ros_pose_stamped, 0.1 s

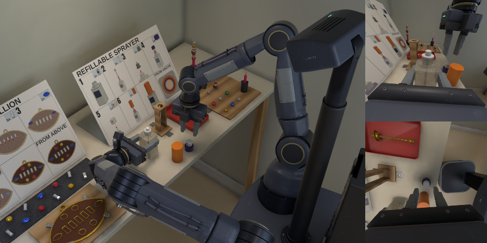R 432 -204 92, 0 0 -100, -100 -2 0, 37. L 546 -122 70, -22 -96 -14, -97 22 0, 49. Base. Camera -91 856 1214, 34 -66 -67, -89 -46 0
right_pose: {position: {x: 0.4315, y: -0.2037, z: 0.0922}, orientation: {x: 0.713, y: -0.701, z: 0.000, w: 0.002}}
right_gripper: {position: 0.0375}
left_pose: {position: {x: 0.5463, y: -0.1219, z: 0.0704}, orientation: {x: 0.471, y: -0.591, z: 0.408, w: 0.512}}
left_gripper: {position: 0.0491}
base: {forward: 0.0000, left: 0.0000, turn_left: 0.000}

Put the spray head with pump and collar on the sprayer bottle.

right_pose: {position: {x: 0.4316, y: -0.2037, z: 0.0682}, orientation: {x: 0.780, y: -0.625, z: 0.000, w: 0.001}}
left_pose: {position: {x: 0.5463, y: -0.1220, z: 0.0702}, orientation: {x: 0.471, y: -0.591, z: 0.409, w: 0.512}}
left_gripper: {position: 0.0397}
base: {forward: 0.0002, left: 0.0000, turn_left: 0.000}
